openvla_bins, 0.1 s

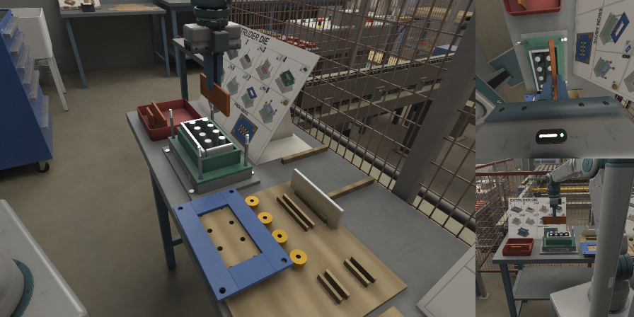R -54 -172 639, -3 82 57, 88 -25 41, 8. Base. Camera 427, 3 -82 -57

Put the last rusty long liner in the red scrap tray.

113 121 143 128 128 128 0 128 128 128
